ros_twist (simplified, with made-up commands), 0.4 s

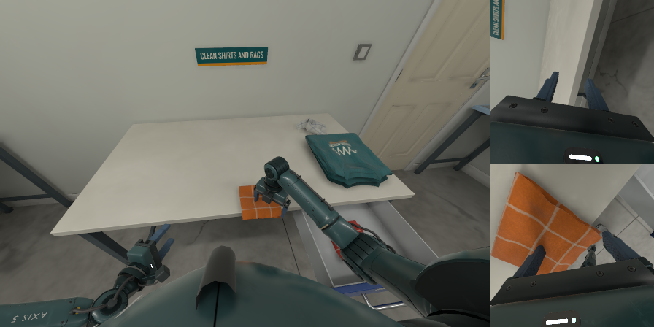R 458 -148 815, 0 1 -100, -67 -74 0, 109. L 372 213 846, 89 -28 -36, -38 -1 -93, 51. Base. Head -7 43. Camera 111 -10 1381, 73 -9 -68, -12 -99 0

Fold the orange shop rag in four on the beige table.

right_twist: {linear: {x: -0.001, y: 0.002, z: 0.090}, angular: {x: -0.04, y: -0.03, z: 0.14}}
right_gripper: {position: 0.100}
left_twist: {linear: {x: 0.000, y: 0.000, z: 0.000}, angular: {x: 0.00, y: 0.00, z: 0.00}}
left_gripper: {position: 0.051}
cmd_vel: {linear: {x: 0.000, y: 0.000}, angular: {z: 0.000}}
head: {pan: 0.00, tilt: 0.00}
